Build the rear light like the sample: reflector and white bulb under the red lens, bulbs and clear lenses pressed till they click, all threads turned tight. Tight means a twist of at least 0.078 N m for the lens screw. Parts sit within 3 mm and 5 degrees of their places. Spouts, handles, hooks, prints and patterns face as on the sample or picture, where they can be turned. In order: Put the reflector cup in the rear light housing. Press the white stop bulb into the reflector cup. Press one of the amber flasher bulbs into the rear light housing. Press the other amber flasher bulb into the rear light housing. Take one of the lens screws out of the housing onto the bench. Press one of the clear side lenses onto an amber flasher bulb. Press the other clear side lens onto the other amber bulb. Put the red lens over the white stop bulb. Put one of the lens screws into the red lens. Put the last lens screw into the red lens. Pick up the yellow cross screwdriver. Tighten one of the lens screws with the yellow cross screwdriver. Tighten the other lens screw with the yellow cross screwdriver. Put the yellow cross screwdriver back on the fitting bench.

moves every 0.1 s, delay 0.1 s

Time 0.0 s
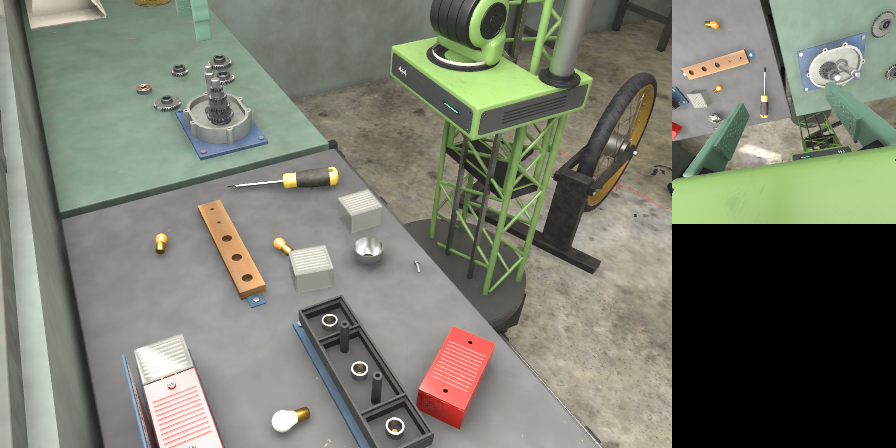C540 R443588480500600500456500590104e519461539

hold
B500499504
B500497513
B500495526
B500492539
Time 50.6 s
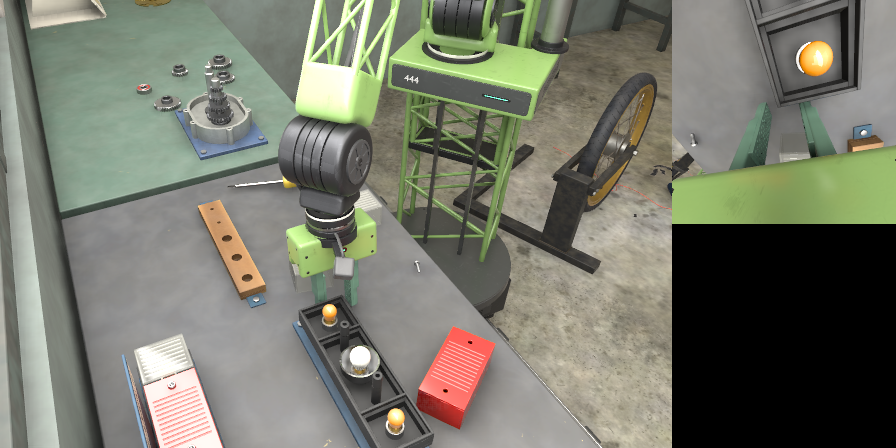C540 R500659391505599489410500456036e524508468

R497502503
hold
hold
hold
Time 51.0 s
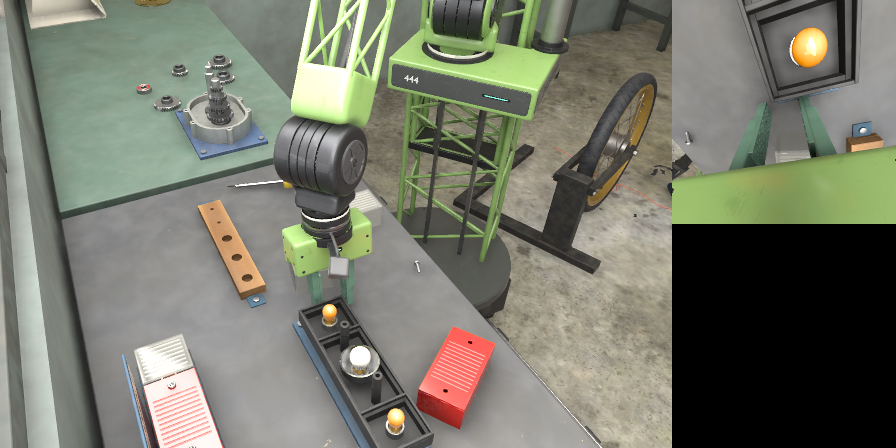C540 R499659392505599489410500456036e523508468

hold
hold
R499499500499500500500
R500497499498500499500
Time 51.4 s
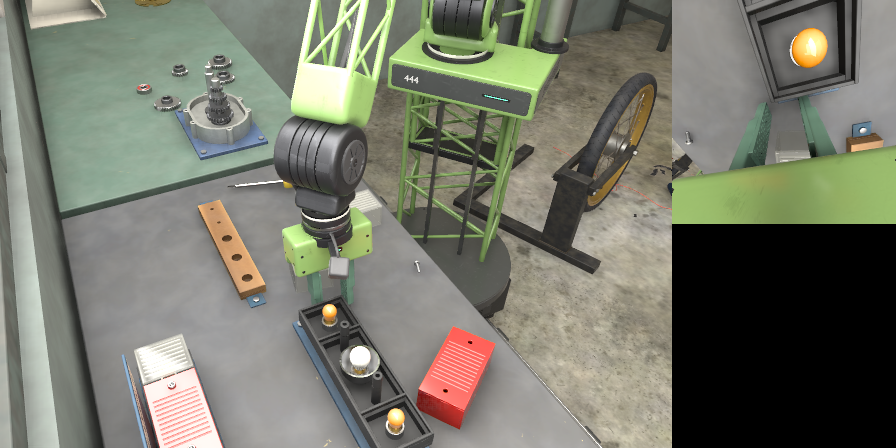C540 R499659392505599489410500456036e523508468

R502496498
R503497497
R505499496
R506501496
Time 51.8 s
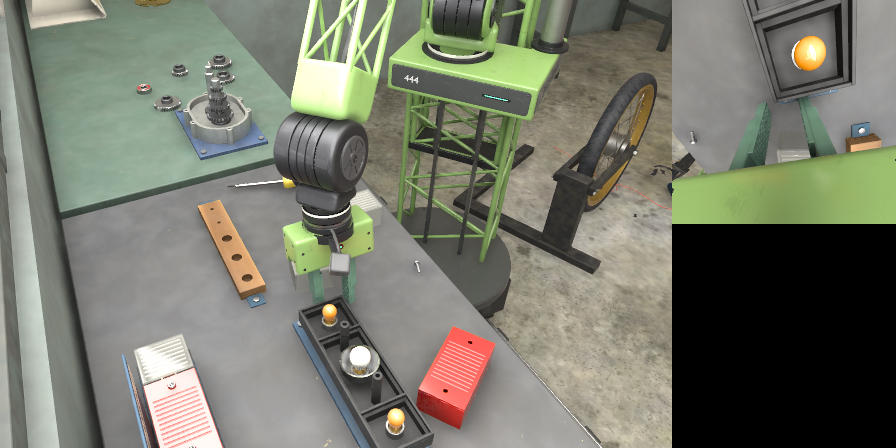C540 R500658391506599487410500456036e524507469

R504502497
R502503498
R501503499
R501504499
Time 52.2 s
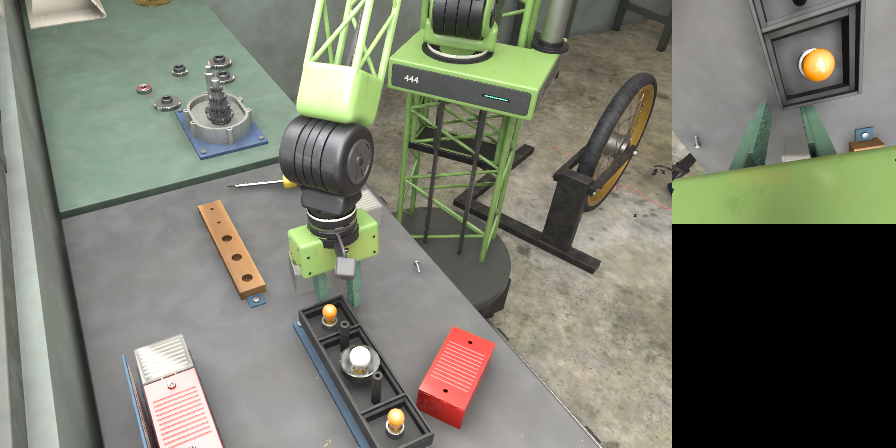C540 R501658390506599487410500457036e525508468

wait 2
R500503500
R500503501
R499503503
R499503504
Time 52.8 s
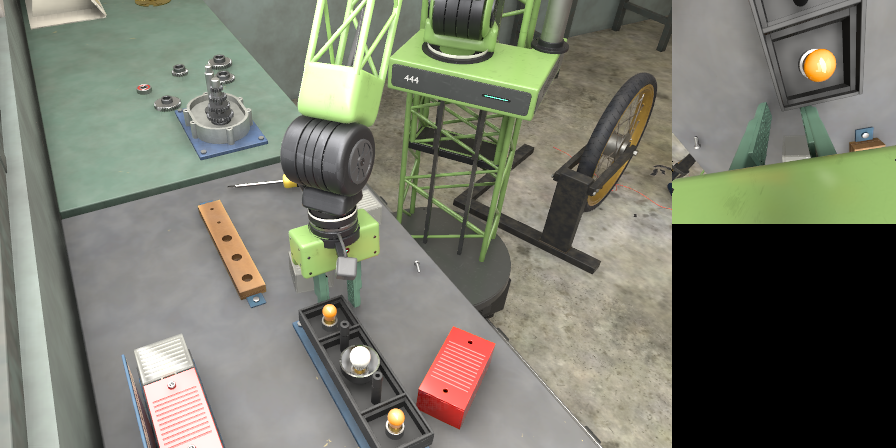C540 R501658390506599487410500456036e525507468

R499504505
R498503505
R498503505
R499503505
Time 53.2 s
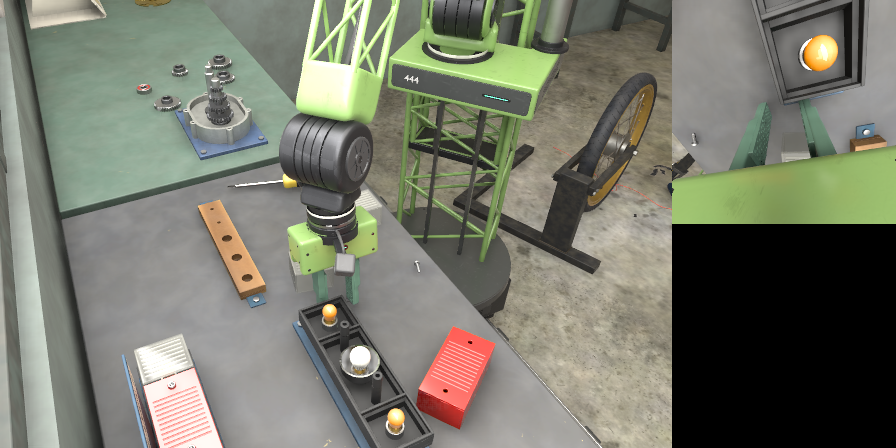C540 R501659392506599487410500456036e524507468

R499502504
R499502503
hold
hold
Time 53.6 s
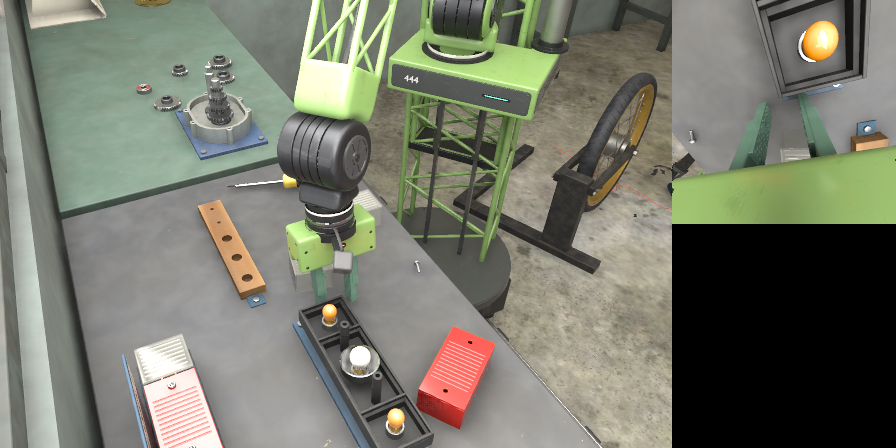C540 R500659393506599487410500456036e524507469

hold
hold
R500499501
R499496500501500500500
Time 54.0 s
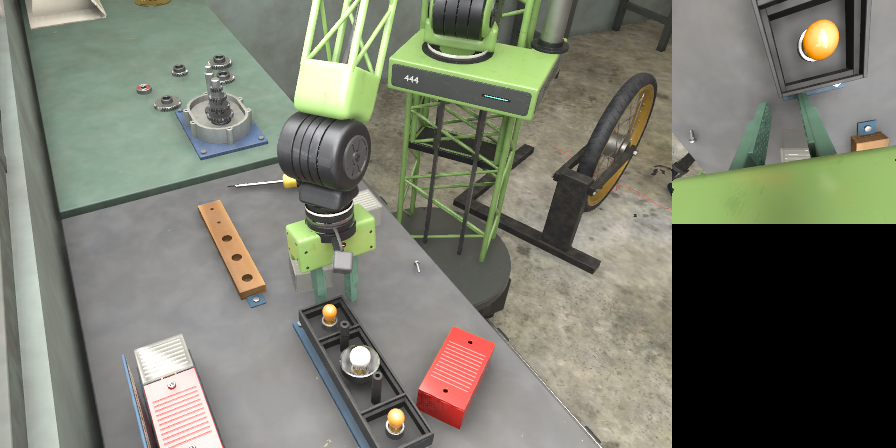C540 R500659393506599487410500456036e524506469

R496497497505500498500
R494500494508500496488
R493502493510500495500
R495500494510500495483
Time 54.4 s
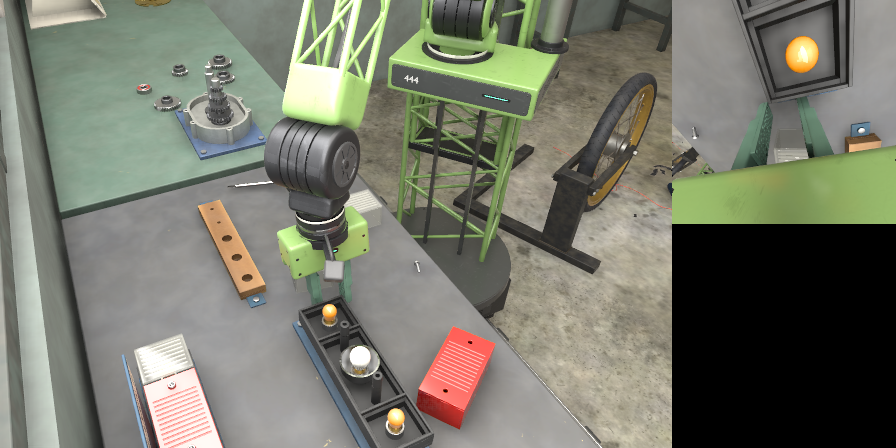C540 R498658391511599498410509457023e522511466

R495500494509499496500
R495502494507499497500
R497501496
R499500498
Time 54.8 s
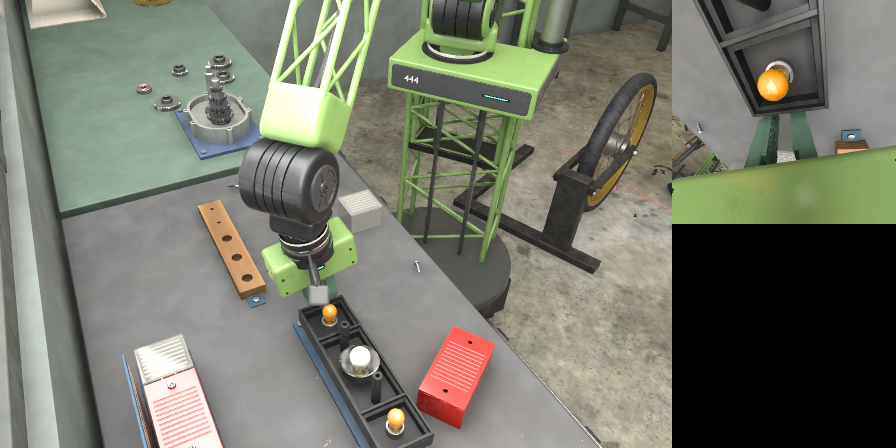C540 R496658389516598508411517457016e519516462

hold
hold
hold
R500502499500500500495
R500505499
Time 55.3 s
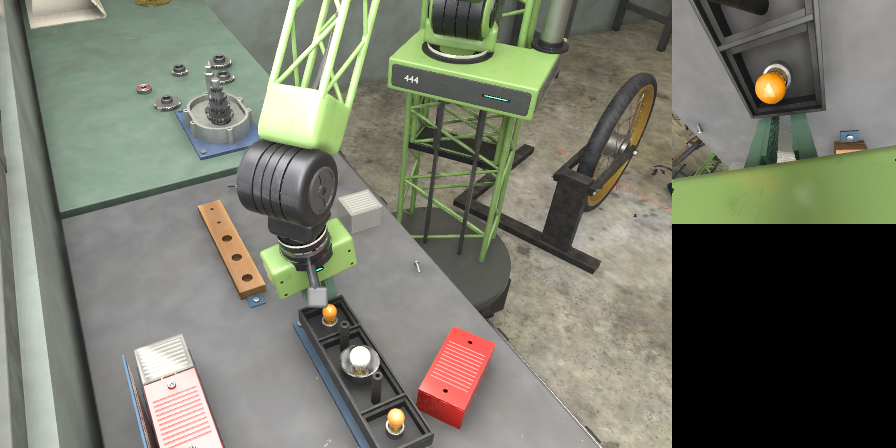C540 R496658389515599508411517457015e519517462

R500505499
R501503500
R501502500
R500503500
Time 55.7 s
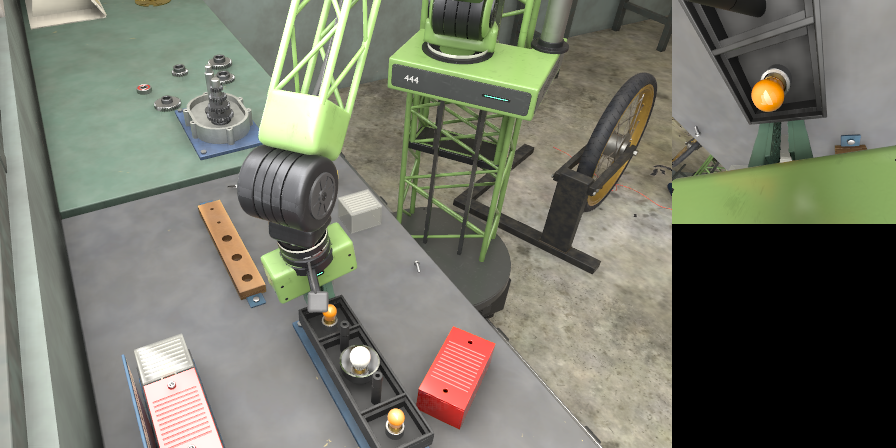C540 R496660388515599507411517457010e519518461

hold
R500503500500500500490
hold
hold
hold
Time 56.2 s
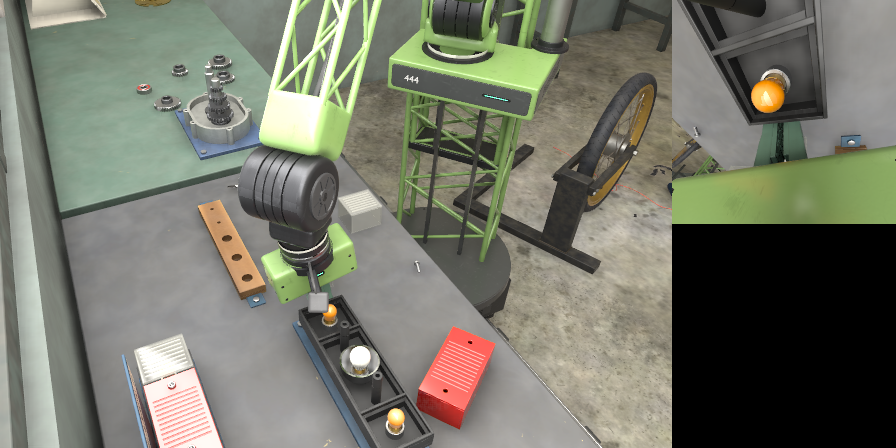C540 R496660388515599507411517457003e519518461

hold
hold
hold
hold
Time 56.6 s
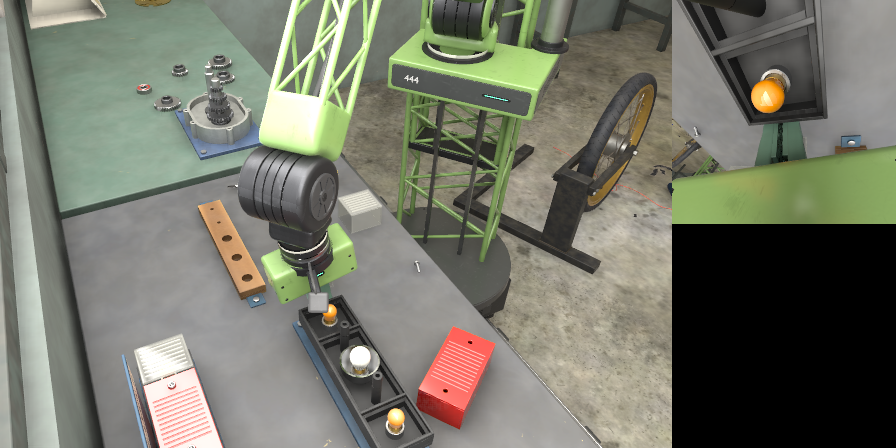C540 R496660388515599507411517457002e519518461

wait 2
R500499501
R499498502
R497497506
R496497510
R500492512
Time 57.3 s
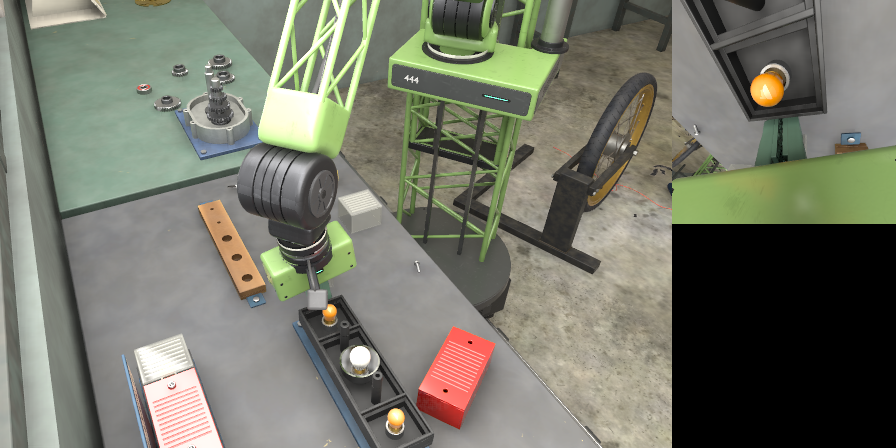C540 R496660390515599507411517457002e519517462

R507487512500499500500
R514489511500494501500
R517495510499490503500
R517499509498487504500
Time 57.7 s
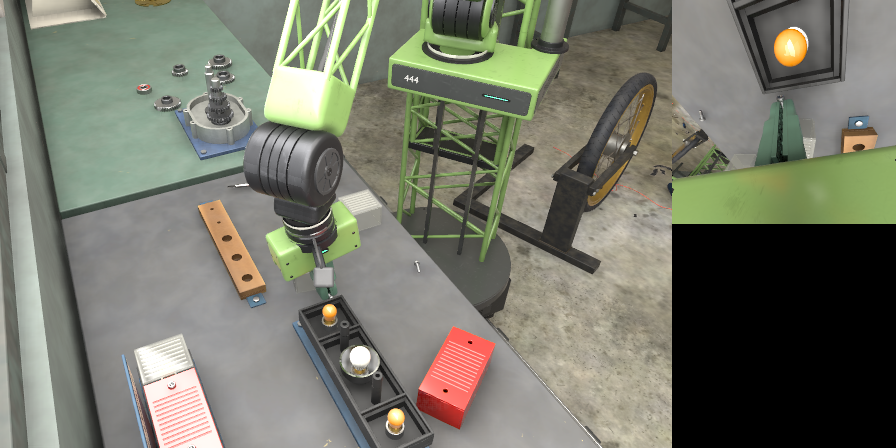C540 R498655395515599507413516454002e521512466

R515499508497486504500
R512499508497485504500
R512500509497485503500
R512501509497485503500
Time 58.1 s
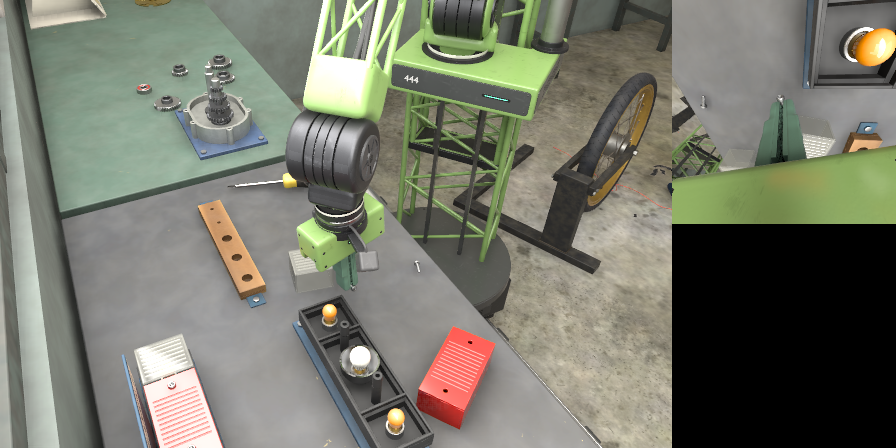C540 R505655398507600506423509436002e528506468

R511502509497486504500
R510506508497487503500
R508512506497489502500
R503515503498494501500
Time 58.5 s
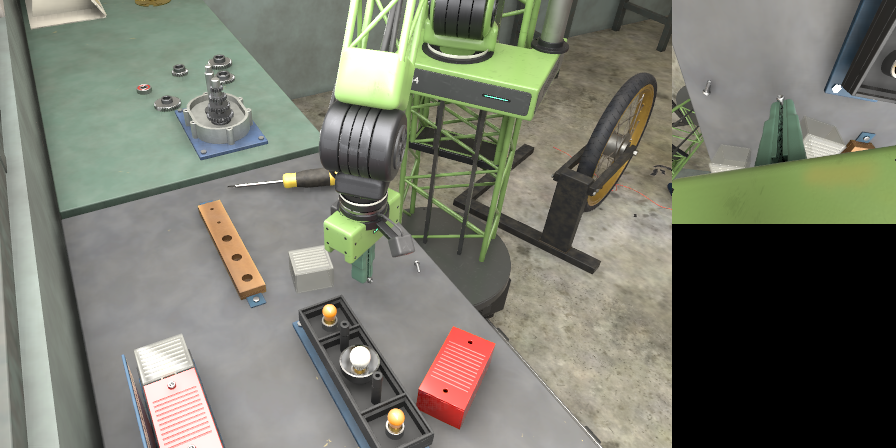C540 R510657403501600501440502420002e533503469

R501514500499498501500
R500510500
hold
R500500500
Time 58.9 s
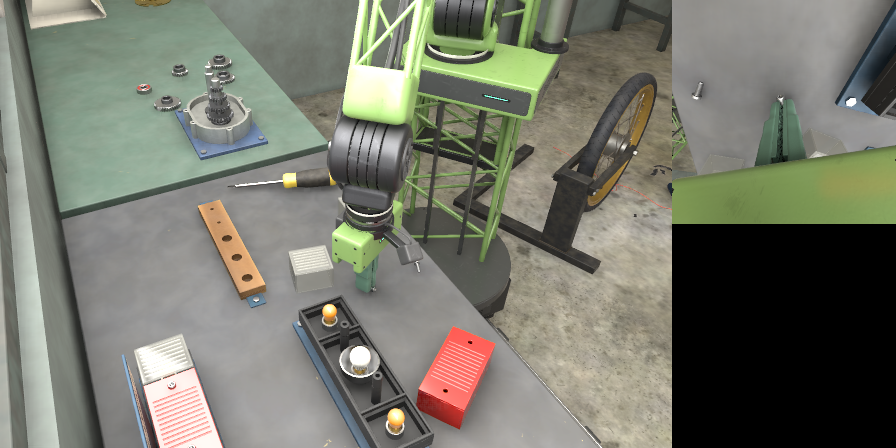C540 R511662403500600500443500418002e532505467

hold
hold
hold
R500500500500500500510
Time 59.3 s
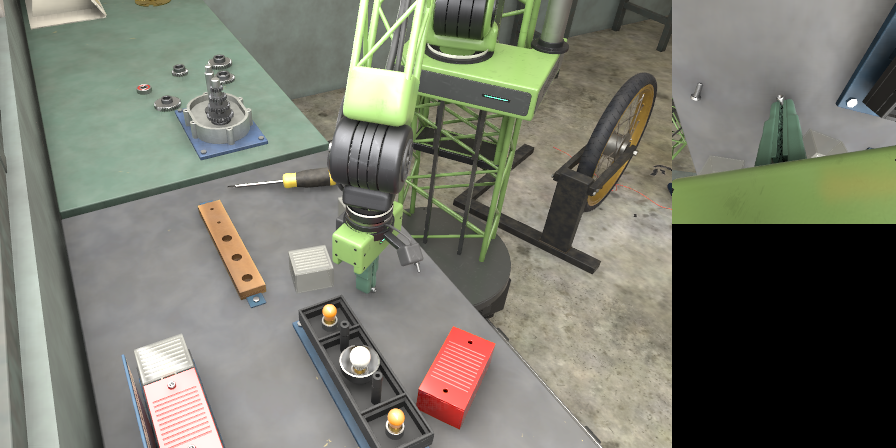C540 R511662403500600500443500418002e532505467

R500500500500500500504
R500499500500500500508
R500495500
R500489501
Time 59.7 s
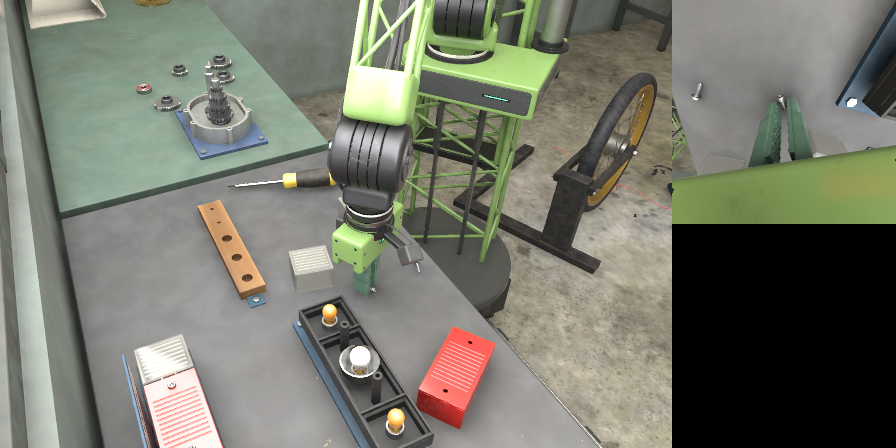C540 R511662403500600500443500418014e532505467

R500479502500501500500
R499471504500503500540
R499466511500508500540
R499465521500513500540
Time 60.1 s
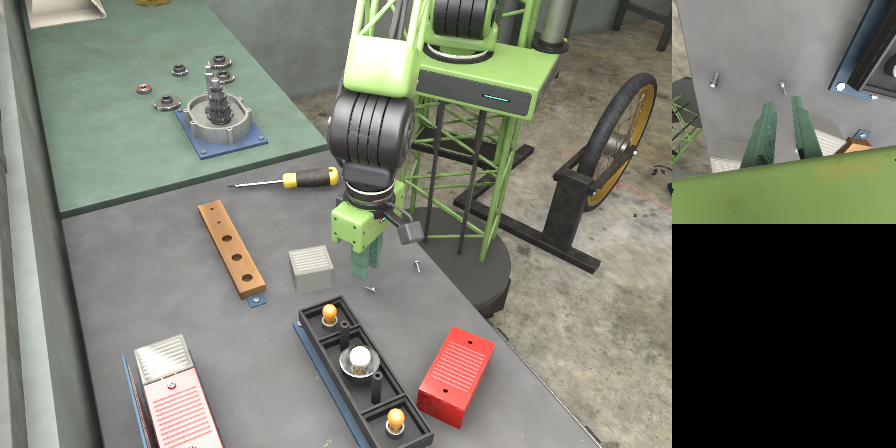C540 R511652404500600500440500420027e534500472

R499473534500517500539
R499485543500518499500
R499495547501519499500
R498500550501519500500
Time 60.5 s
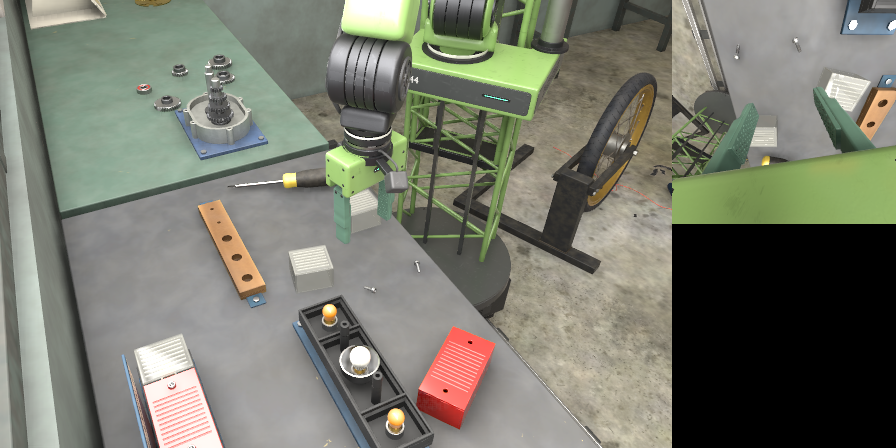C540 R510642420500600499422500437073e535488485

R498502548500516500500
R499503544500513500500
R499507531501508500500
R500510517
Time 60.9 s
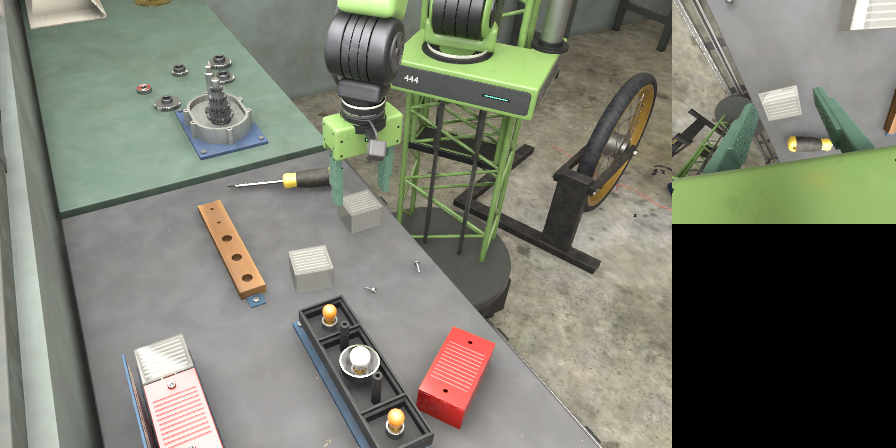C540 R510643440500600499410500457073e533481495

R500511506
R500509502
R500505501
R500502500
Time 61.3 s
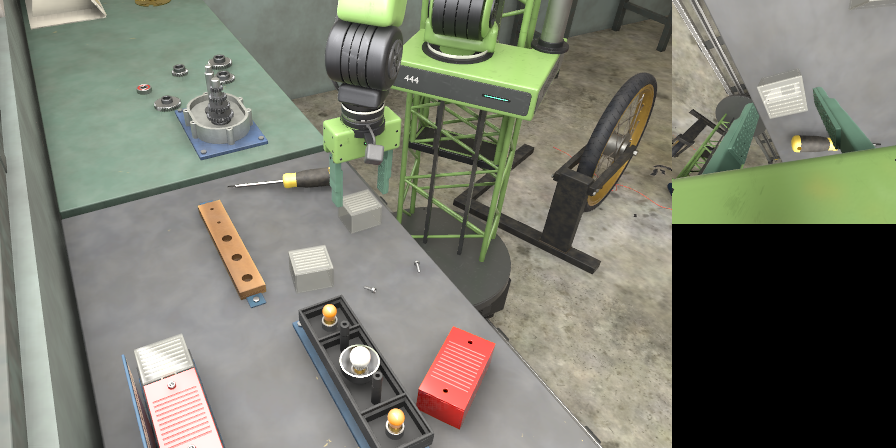C540 R510647443500600500409500458073e531482493

hold
hold
R500502500
R500505500
R499509500
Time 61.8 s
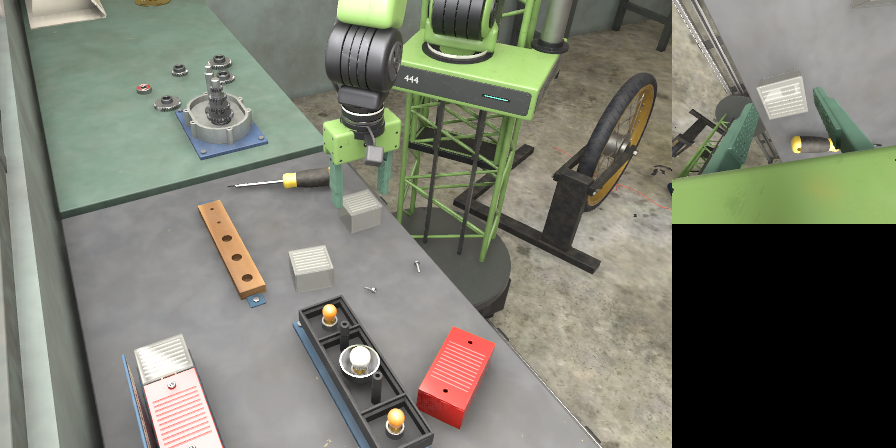C540 R510648443500600500409500458073e531483492

R500512500
R500515500
R500516500
R500514500
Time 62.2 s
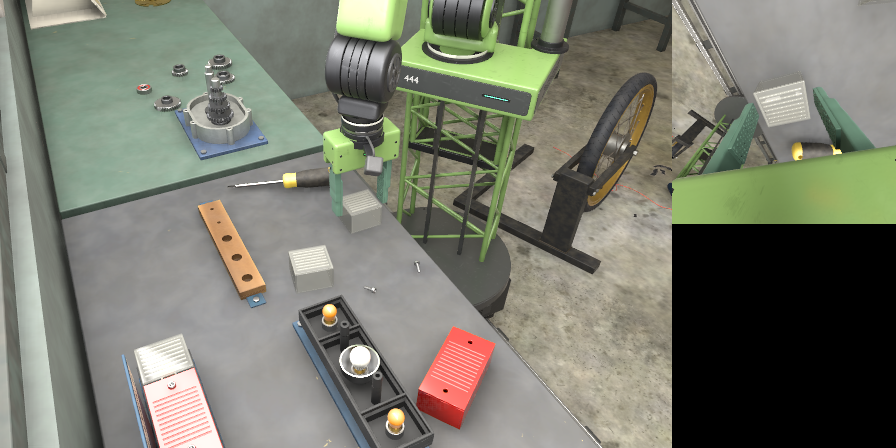C540 R510653443500600500409500458073e530486489

R500510500
R500506500
R500503500
hold
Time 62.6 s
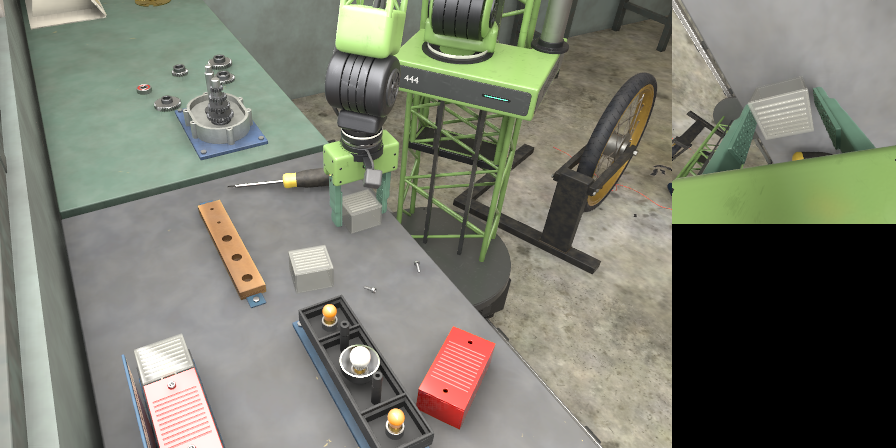C540 R510658443500600500409500458073e528489486

hold
hold
R500500500500500500478
hold
hold
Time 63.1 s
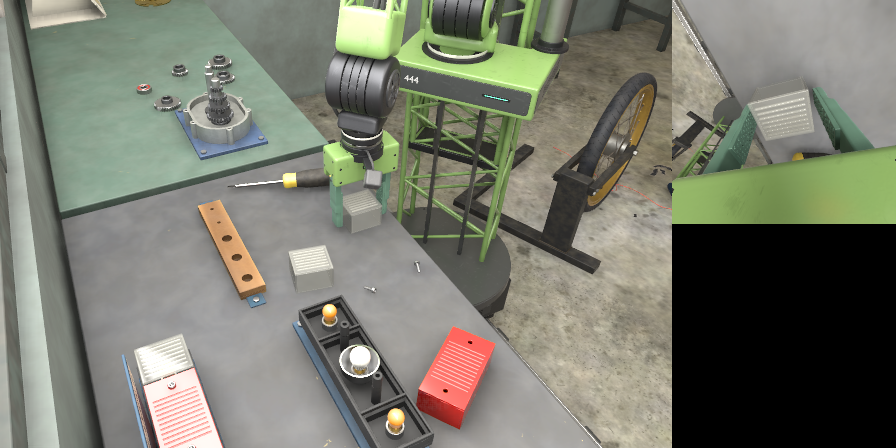C540 R510658443500600500409500458062e528489486

hold
hold
hold
R500497500
